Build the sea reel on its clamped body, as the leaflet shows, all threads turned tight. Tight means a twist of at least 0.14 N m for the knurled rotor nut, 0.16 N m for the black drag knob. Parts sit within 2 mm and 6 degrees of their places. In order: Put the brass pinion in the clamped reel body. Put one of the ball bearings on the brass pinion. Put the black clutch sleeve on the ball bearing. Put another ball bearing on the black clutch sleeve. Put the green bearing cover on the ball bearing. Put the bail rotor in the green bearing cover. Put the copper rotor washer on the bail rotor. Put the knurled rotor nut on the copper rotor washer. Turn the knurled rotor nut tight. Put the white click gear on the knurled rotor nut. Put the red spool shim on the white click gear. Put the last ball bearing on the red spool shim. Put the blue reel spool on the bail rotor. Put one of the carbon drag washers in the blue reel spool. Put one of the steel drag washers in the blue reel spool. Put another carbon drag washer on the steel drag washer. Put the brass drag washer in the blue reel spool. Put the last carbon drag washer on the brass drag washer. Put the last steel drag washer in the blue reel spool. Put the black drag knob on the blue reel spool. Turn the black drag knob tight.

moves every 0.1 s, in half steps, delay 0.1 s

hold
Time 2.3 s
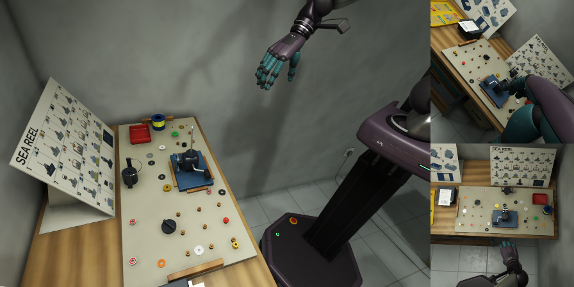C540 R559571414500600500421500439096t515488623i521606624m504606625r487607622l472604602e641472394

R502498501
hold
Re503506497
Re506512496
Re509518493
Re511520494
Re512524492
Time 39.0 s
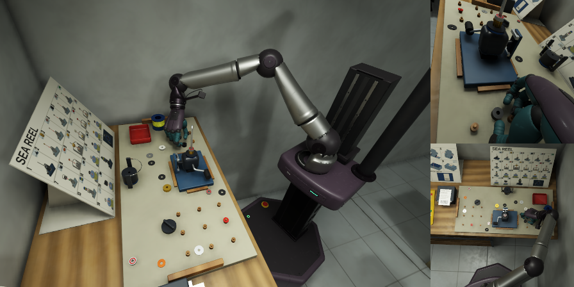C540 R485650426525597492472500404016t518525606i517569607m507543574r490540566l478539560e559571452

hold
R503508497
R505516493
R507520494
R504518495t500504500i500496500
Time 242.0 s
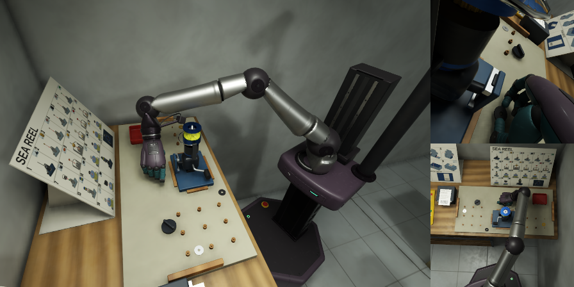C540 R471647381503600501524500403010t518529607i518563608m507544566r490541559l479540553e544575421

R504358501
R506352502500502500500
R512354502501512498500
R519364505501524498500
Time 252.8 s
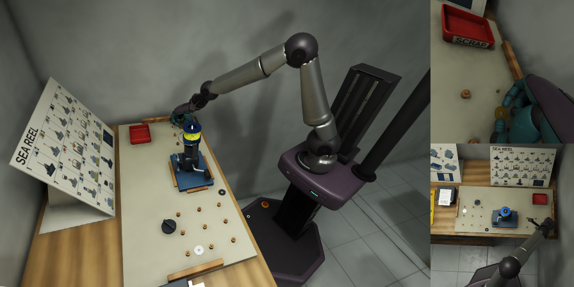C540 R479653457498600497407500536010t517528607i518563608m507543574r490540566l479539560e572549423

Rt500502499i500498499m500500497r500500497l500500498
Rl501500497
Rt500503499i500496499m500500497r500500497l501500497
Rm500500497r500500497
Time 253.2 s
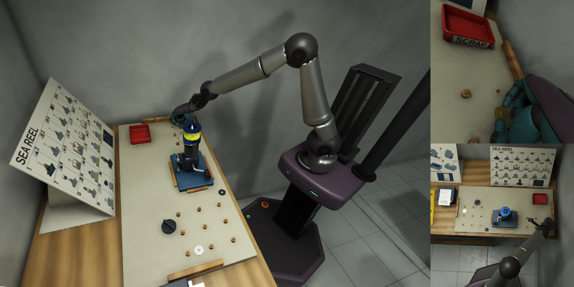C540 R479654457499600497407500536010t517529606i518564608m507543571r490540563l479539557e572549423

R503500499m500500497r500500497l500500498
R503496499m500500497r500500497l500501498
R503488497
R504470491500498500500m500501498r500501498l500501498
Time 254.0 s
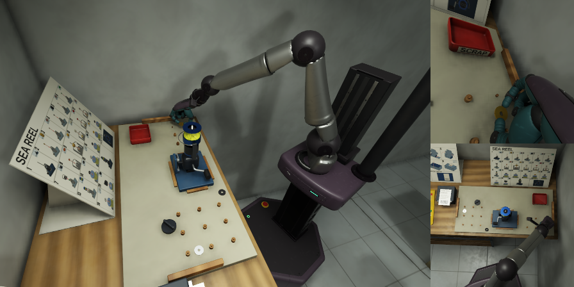C540 R480644452499600497405500532010t518529607i518564608m507544566r490541559l479540553e578546420

R524392404500480500500r500500501
R526394399500480500500
R528398395500478500500
R529400391500478500500
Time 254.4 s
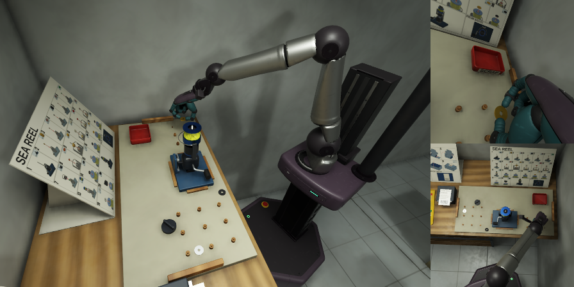C540 R484627436499600497403500522010t518529606i518564608m507544567r490541560l478540554e590540414

R530402389500476500500
R528404389498476499500
R528406389498476499500
R529408387500476500500
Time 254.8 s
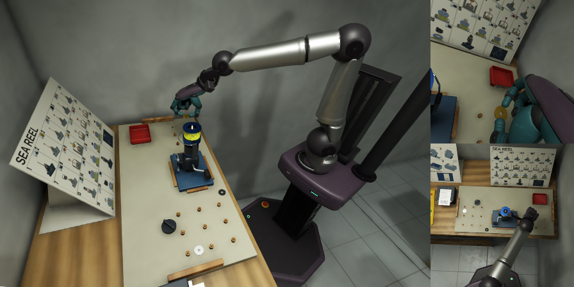C540 R488614422499600497401500512010t518529606i518564608m507544567r490541560l478540554e599538412

R530412383500476500500
R530422379500476500500
R530436379498476499500
R527470397498478499500
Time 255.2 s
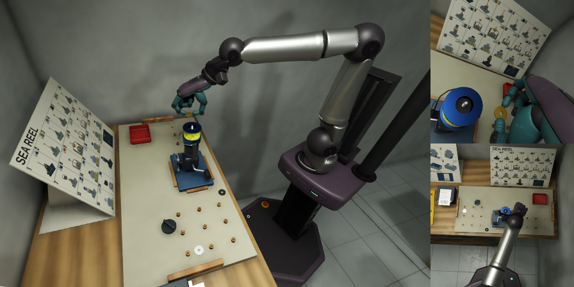C540 R493600401500600497400499497010t518529606i518564608m507544567r490541560l478540554e608537411

R521500423500484500500
R514516454500490500500
hold
hold
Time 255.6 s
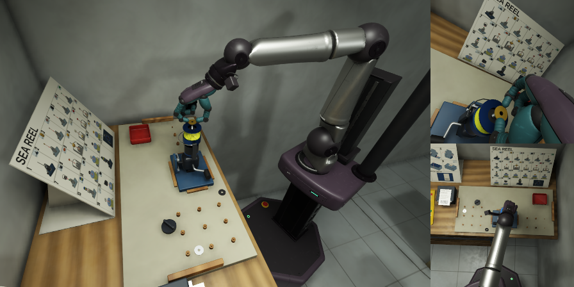C540 R495600391500600497400500490010t518529606i518564608m507544567r490541560l478540554e609537411

hold
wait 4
R501500503
R500500504
hold
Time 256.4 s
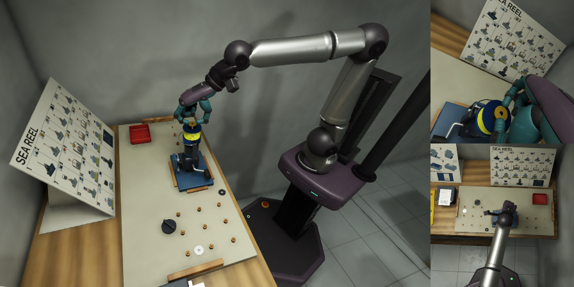C540 R495601391500600497401500490010t518529606i518564608m507544567r490541560l478540554e609537411

hold
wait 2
R499502502
R499506502
R501508503
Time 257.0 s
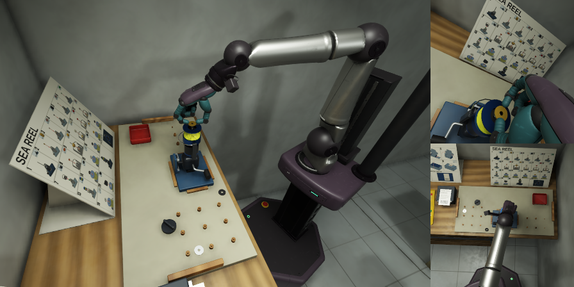C540 R495601391500600497401500490010t518529606i518564608m507544567r490541560l478540554e609537410

R501508503
R501508503
R502508501
hold
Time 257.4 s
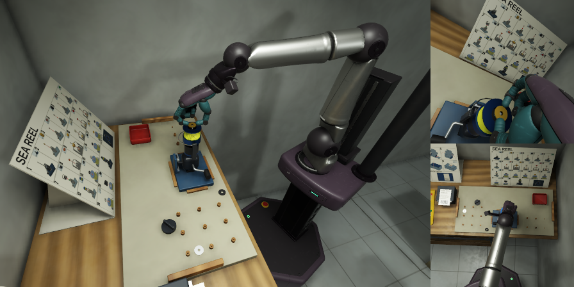C540 R495603391500600497401500490010t518529606i518564608m507544567r490541560l478540554e609537410

R502504501
hold
hold
Ri500496498
hold
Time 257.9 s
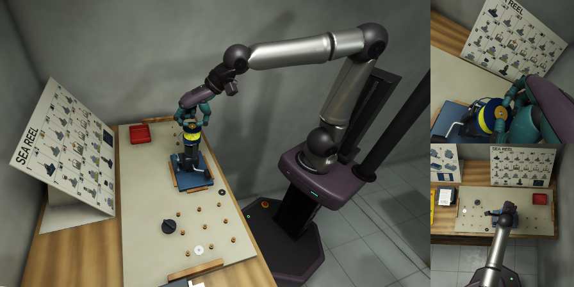C540 R495603391500600497401500490010t518529606i518564608m507544567r490541560l478540554e609537410

hold
R502500501
R502502501i500497499
Rt500501500i500499500
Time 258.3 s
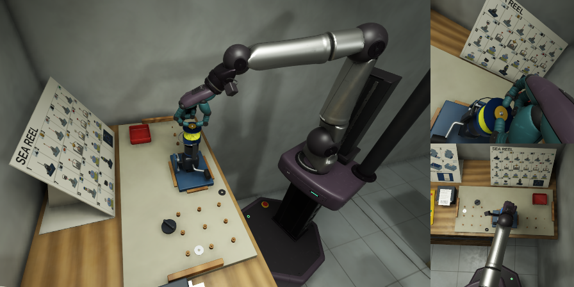C540 R495604391500600497401500490010t518529607i518564608m507544567r490541560l478540554e609537410

Rt500499500i500501500
Rt500496500i500503500
R499500502t499495501i499505500
Rt499497500m500500503r500500502l500500502
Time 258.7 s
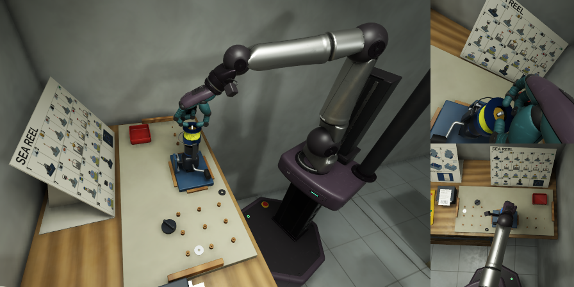C540 R495604391500600497401500490015t518526607i517566608m507544567r490541560l478540554e608537410

Rm500499505r500499504l500499504
Rm500499505r500499505
Rm500500504r500499503l501499503
Rr500500502
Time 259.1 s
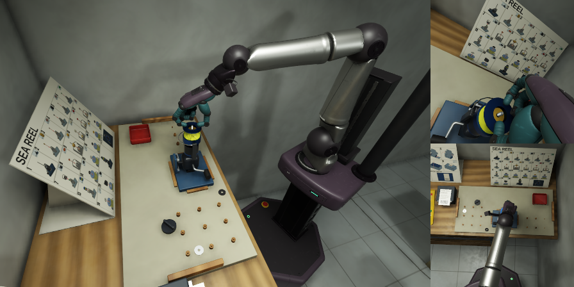C540 R495604391500600497401500490017t517525607i517569608m507544573r490540565l479539559e608537410

hold
Rl500500501
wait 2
R505480498500496500500t500499500i500501500
R508464495500490500500
R517460489500478500500
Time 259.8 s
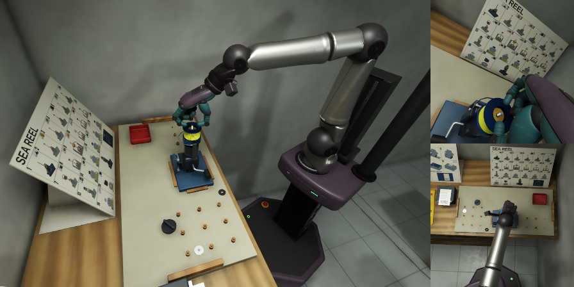C540 R495602391500600497401500488018t517524607i517569608m507544574r490540566l479539560e609537410

R526470482500464500500
R532488478500456500500
R534502474500450500500
R536514473500448500500
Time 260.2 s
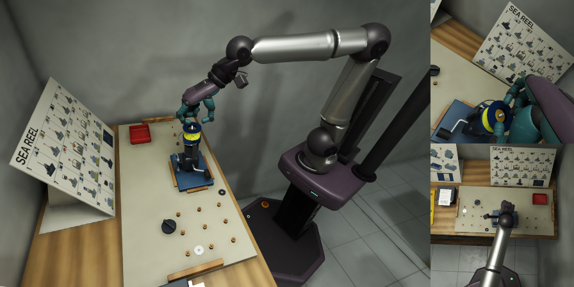C540 R499599388501600497405500468018t517524607i517570608m507544574r490540566l479539560e611537411

R536522473500448500500
R536528473498448499500
R534530473498448499500
R534534473498448499500
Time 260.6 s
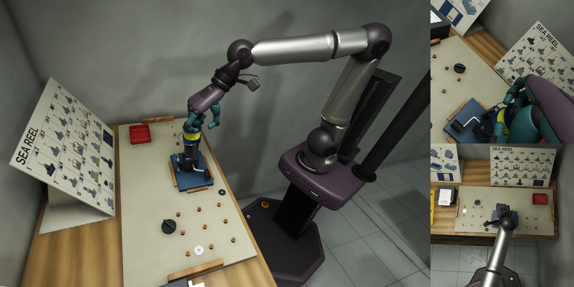C540 R505603383502600497418500443018t517524607i517570608m507544574r490540566l479539560e611537411

R534536473500448500500
R536538473500448500500
R536540473500448500500
R536542473500448500500
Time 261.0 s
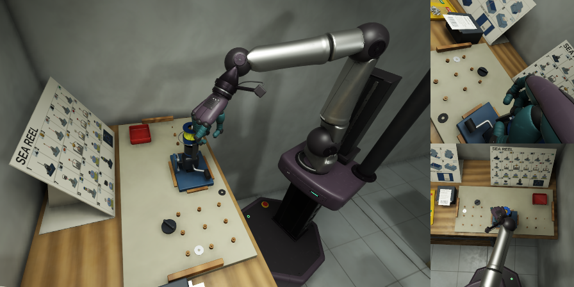C540 R510609379502600498436500423018t517524607i517570608m507544574r490540566l479539560e609537411

R536544473498448499500
R536548473498448499500
R536550473498448499500
R534556473500448500500
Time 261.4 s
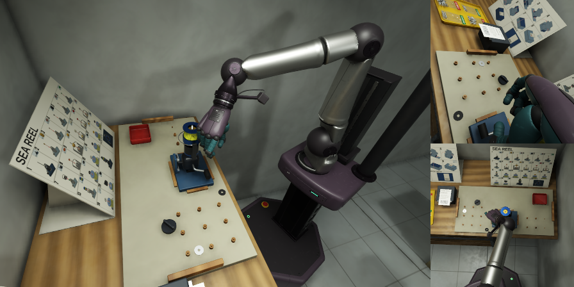C540 R515616375503600499460500408018t517524607i517570608m507544574r490540566l479539560e605537411

R537564471500448500500
R537580471500448500500
R534596474500452500500
R527616480500462500500
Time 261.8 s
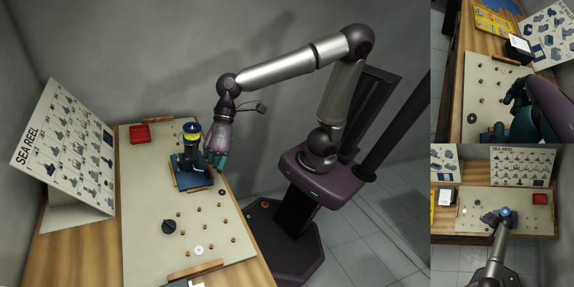C540 R521627370503600500486500401018t517524607i517570608m507544574r490540566l479539560e598538410

R518628488500476500500
R510622495
R505602498500494500500
R504568501
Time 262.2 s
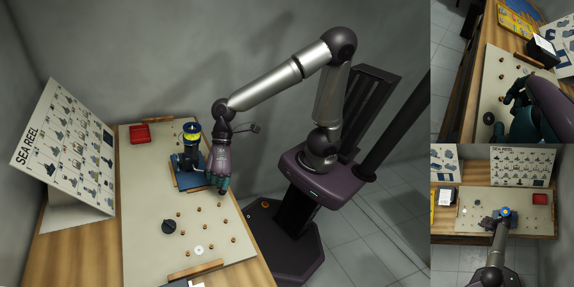C540 R523646369504600500497500400018t517524607i517570608m507544574r490540566l479539560e587541409

hold
hold
hold
R502500501
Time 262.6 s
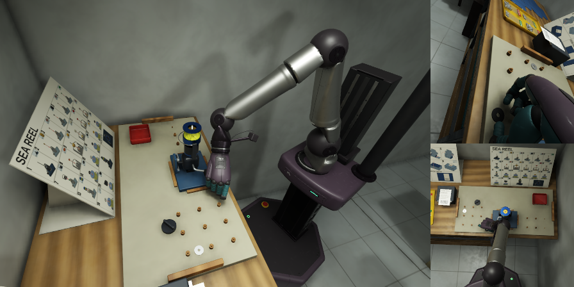C540 R523651369503600500498500400018t517524607i517570608m507544574r490540566l479539560e584543409

hold
R502500501
R500506500
R500514500
R500518500
R500516500t501505500i501494500
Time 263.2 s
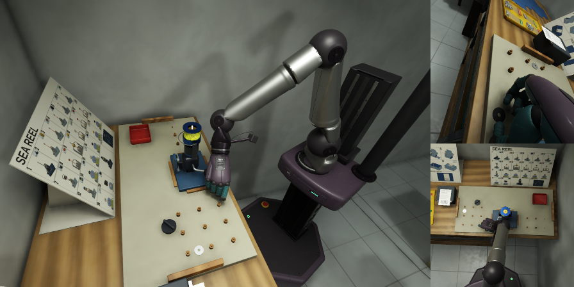C540 R523652368503600500498500400018t517524607i517570608m507544574r490540566l479539560e583543409

R502512501
Rt500505500
Ri501495500
Ri501495500
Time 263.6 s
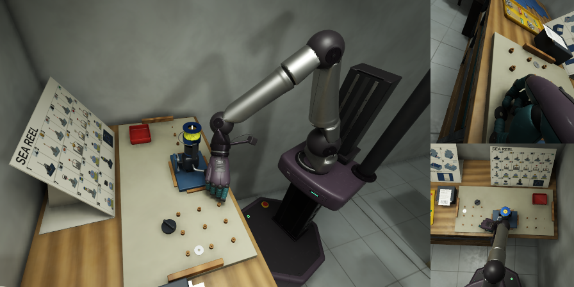C540 R523653368503600500498500400010t517529607i518563608m507544574r490540566l479539560e582543409

Ri500498500
Rt500500499i500499499l500500499
Rt500502498i500498498m500500497r500500497l501500497
hold
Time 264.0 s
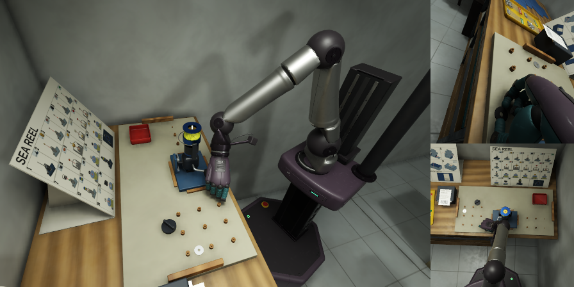C540 R523654368503600500498500400010t517529606i518563607m507544574r490540566l479539559e582543409

Rt500503499i500495499m500500497r500500497
Rt501503499m500500497r500500497l500500497
hold
R499498502m500500497r500500497
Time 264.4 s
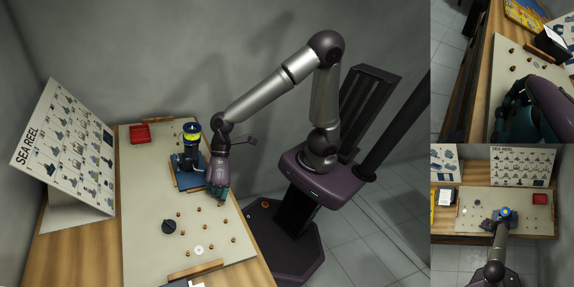C540 R523653368503600500498500400010t518529607i518563608m507544569r491540561l479539555e582543409

R499490502m500500497r500501498l500501499
R501466503
R501438503
R501404503500502500500t499502498m500500499r499501499l500501499
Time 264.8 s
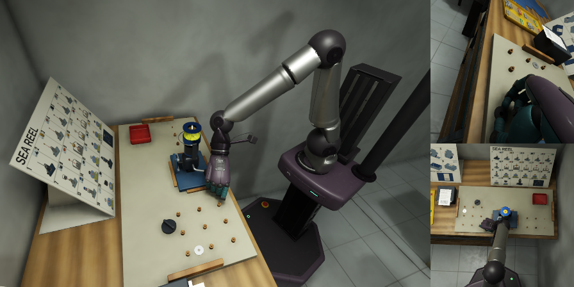C540 R523650368503600500498500400009t518529607i518563608m507544566r491541559l479540554e584542409

R496378505498506499500
R486364514500516500500
R475362525500528500500
R465374534500540500500
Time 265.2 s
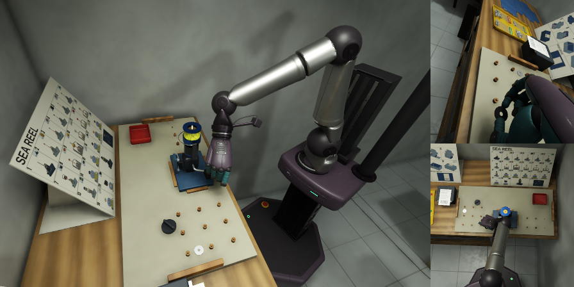C540 R521631370503600500491500400009t518529607i518563608m507544566r490542558l478541553e595539410

R460386538498548499500
R454402540498550499500
R452412539500552500500
R452422541500552500500
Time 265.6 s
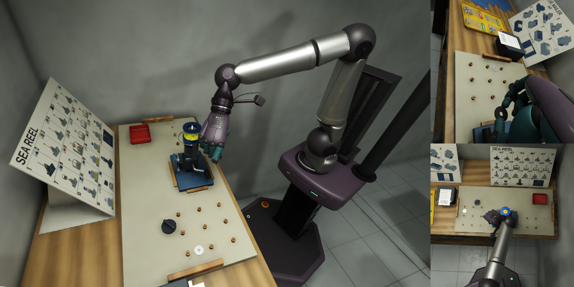C540 R515616375503600499469500405009t518529607i518563608m507544566r490542558l478541553e601538411

R452426541500552500500
R454432542500552500500
R454436542500552500500
R452442539500552500500
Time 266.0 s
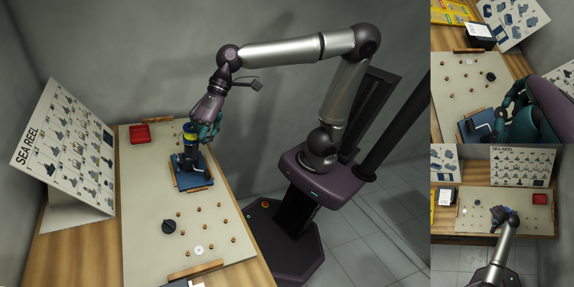C540 R507604382503600498441500419009t518529607i518563608m507544566r490542558l478541553e605537411

R452448541499552502500
R452460541499552502500
R454476540499550502500
R462502532500542500500
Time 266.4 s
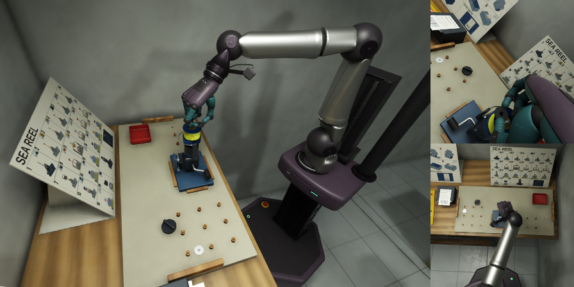C540 R500597387502600497424500436009t518529607i518563608m507544566r490542558l478541553e605537411

R472526523500532500500
R483530515
R493522508502510501500
hold
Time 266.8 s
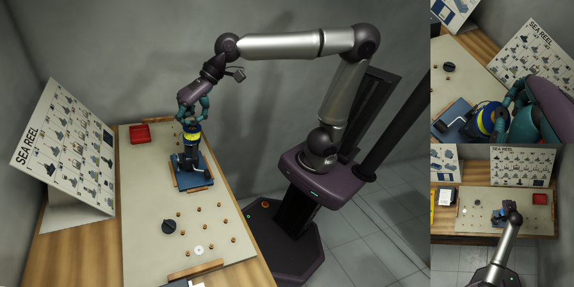C540 R495601391502600496414500450009t518529607i518563608m507544566r490542558l478541553e604537410

R501502503
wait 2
R501502503
R501504503t498502499i501494497
R501506503
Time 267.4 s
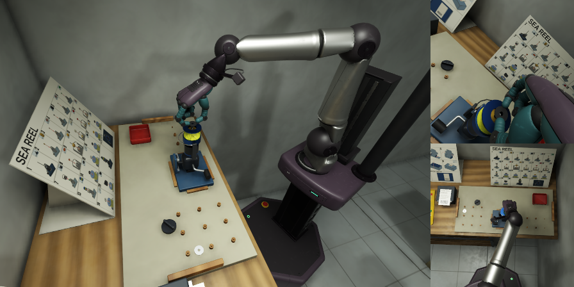C540 R495601391502600497413500450009t518529607i518563608m507544566r490542558l478541553e604537410

R501506503
R502508501
R502508501
R500508500
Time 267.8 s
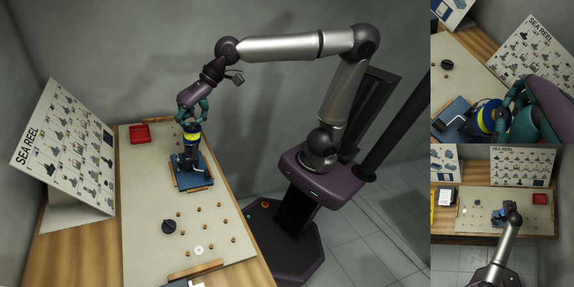C540 R495602391502600497413500450009t517529607i518563608m507544566r490542558l478541553e603537410

hold
hold
R501500503
hold
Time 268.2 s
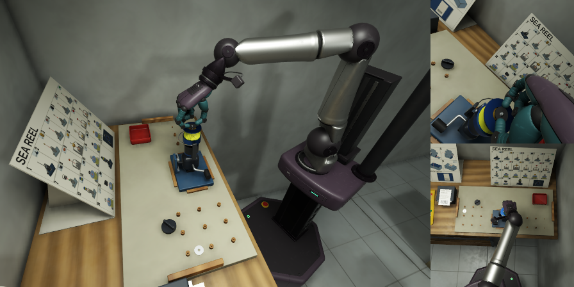C540 R495603391502600497413500450009t517529607i518563608m507544566r490542558l478541553e603538410

hold
hold
R502500501
R502502501t500502499i501496498
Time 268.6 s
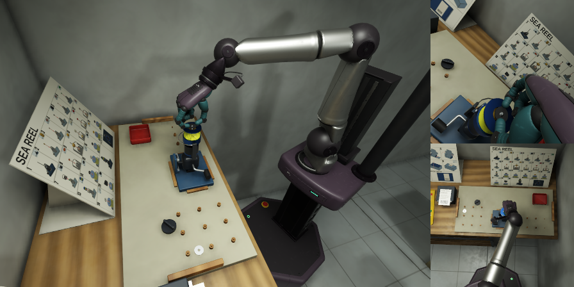C540 R495603391502600497413500450009t517529607i518563608m507544566r490542558l478541553e603538410

R502504501t500501500i500499500
Rt500499500i500501500
Rt500496501i500503500
Rt499494501i499506500
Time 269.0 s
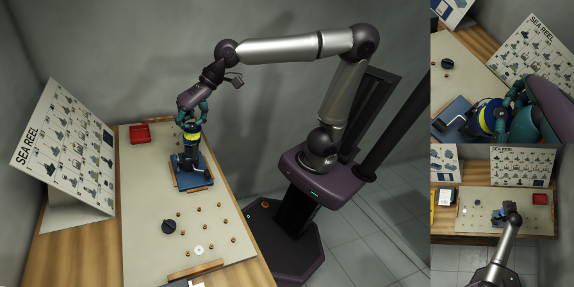C540 R495604391502600497413500450010t517529607i518563608m507544566r490542558l478541553e603538410

Rt500496500i499506500m500499504r500499503l500500502
Rm500500506r500499505
Rt501500498m500500506r500500504l501498503
Rm499500505r500501503l501498503
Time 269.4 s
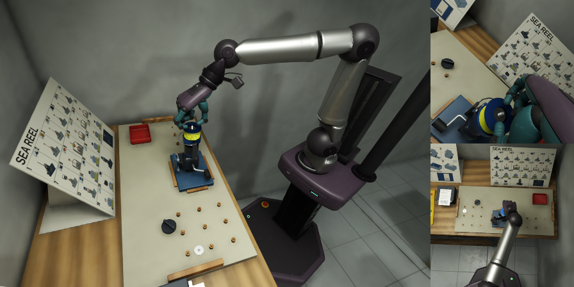C540 R495604391502600497413500450018t516524608i517569608m507543570r490540562l478541555e603538410

Rr500500502l501499503
Rr500500502
Rm500500501l500500502
Rr500500501
Rr500499501
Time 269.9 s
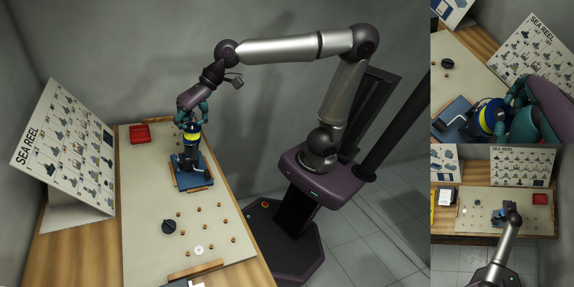C540 R495604391502600497413500450017t517524606i517570608m506543574r490540566l478539559e603538410

hold
R501496498
R502486488498504499500
R505478470498510499500
R511492438498520499500
R515514405498532499500
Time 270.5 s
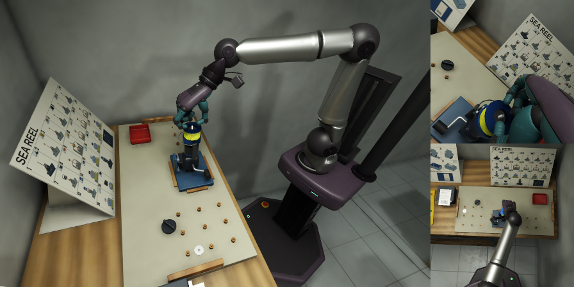C540 R495603389502600496412500452017t517524606i517570608m506543574r490540566l478539559e604537410

R520540381496538499500
R520554371496542500500
R521562369494542500500
R520568371494542500500
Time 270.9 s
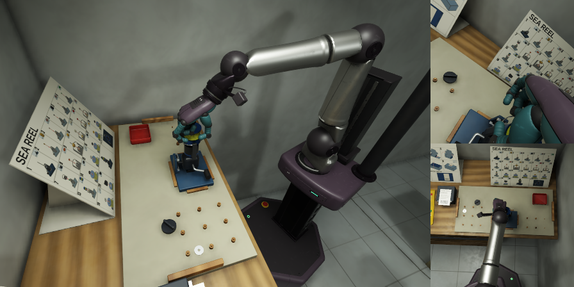C540 R498608371502600495404501471017t517524606i517570608m506543574r490540566l478539559e605537408

R520572371494542500500
R519574372495542502500
R521578373495542502500
R521580375495540502500
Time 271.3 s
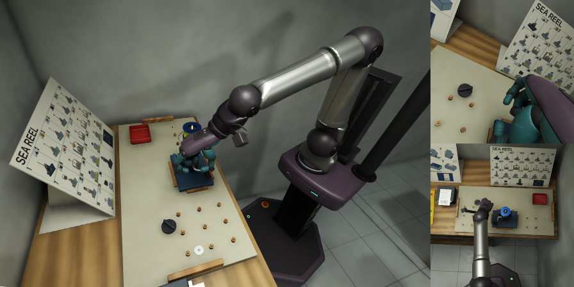C540 R501619351501600492400501493017t517524606i517570608m506543574r490540566l478539559e600539400

R519584379495540502500
R520588383495540502500
R519598391496538500500
R517602401496534500500
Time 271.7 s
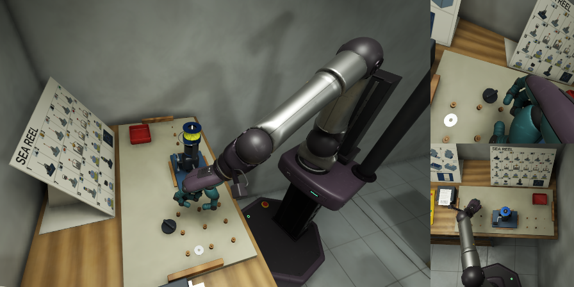C540 R503633332499599490401500514017t517524606i517570608m506543574r490540566l478539559e594544384

R514600426496526500500e472548407
R509588450497518501500e478542429
R506560474
hold
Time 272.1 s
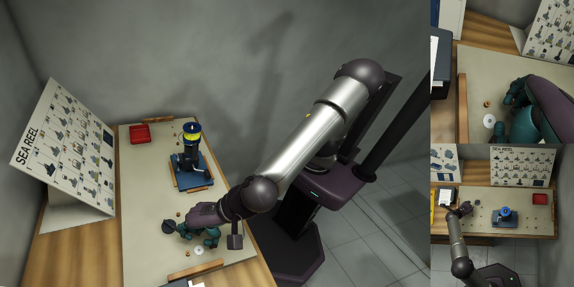C540 R505647320497599489404500527017t517524606i517570608m506543574r490540566l478539559e590551372

hold
hold
hold
hold
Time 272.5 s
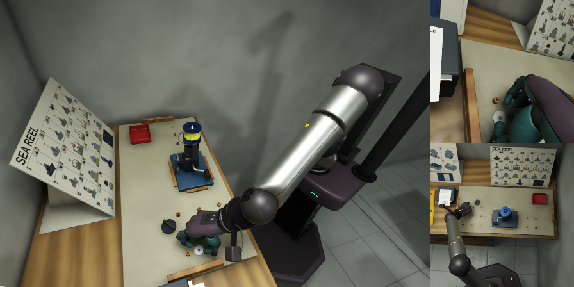C540 R506650319497599489404500528017t517524606i517570608m506543574r490540566l478539559e590552370

R504508506
R506514507
R506518507
R504516506t501505500i501495499
R502512505
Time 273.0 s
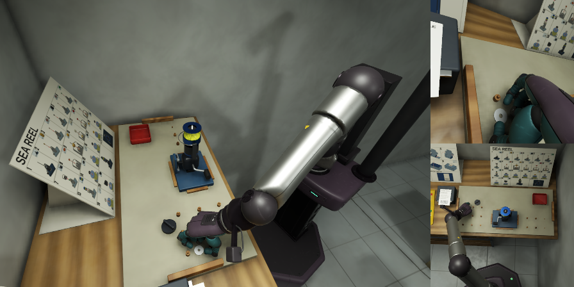C540 R506652320497599489404500528017t517524606i517569608m506543574r490540566l478539559e590552370

R501508503i501495500
Rt500502500i500495500
Ri500495500
Ri499500500
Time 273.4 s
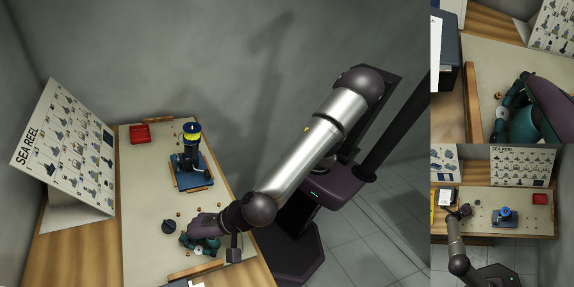C540 R506654320497599488404500528010t518529606i518564608m506543574r490540566l478539559e590552369

Rt500500499i500499499m500500499
Rt500501499i501498499m500500497r500500497l501501498
hold
R501500503t500503499i500496499m500500497r500500497l501500497
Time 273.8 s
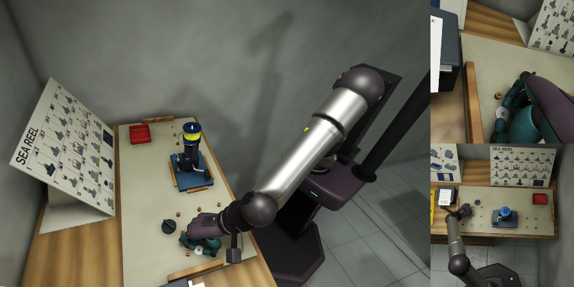C540 R506654320497599489404500528010t518529606i518563607m506543572r490540564l479539558e590552369

Ri500496499m500500497r500500497l500500498
Rt500502499m500500497l500500498
R501496503m500500497r500500497l500500498
R500488504
